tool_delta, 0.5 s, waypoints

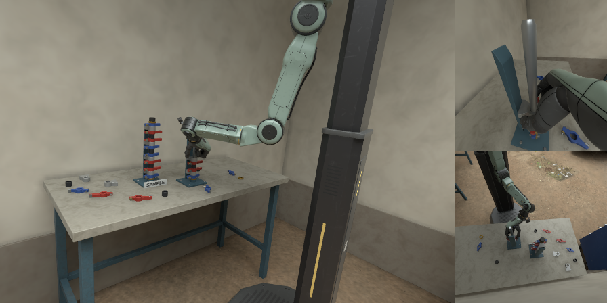R -150 313 1287, -39 79 47, 78 1 63, 27, tips 19 24 148, 19 88 150, 8 52 88, -13 49 79. Base. Camera 1205, 2 21 98, 100 -9 0

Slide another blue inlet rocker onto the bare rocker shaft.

R497512456500500500504t500496500i500504500m500500500r500500500
